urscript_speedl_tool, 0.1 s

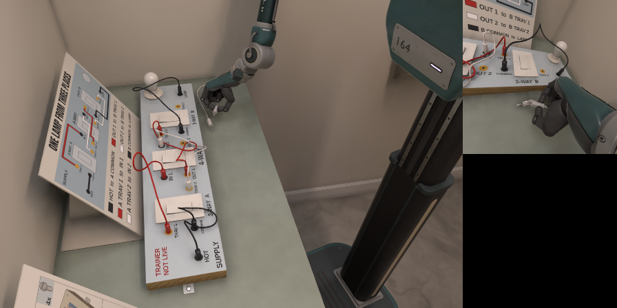R -42 749 897, -10 97 -22, -92 -1 39, 1, tips 18 34 106, 19 57 108, 6 44 64, -10 41 57, -22 41 52. Base. Camera 787, 1 72 69, 100 -1 0

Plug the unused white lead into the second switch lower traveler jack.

speedl(in_tool([0.004, -0.001, -0.017, 0.02, 0.00, -0.04]), a=5)
rq_move(254)
set_thumb([0.000, 0.000, 0.000])
set_index([0.000, 0.000, 0.000])
set_middle([0.000, 0.000, 0.000])
set_ring([-0.004, 0.011, -0.006])
set_little([0.000, 0.000, 0.000])
set_base([0.000, 0.000, 0.00])
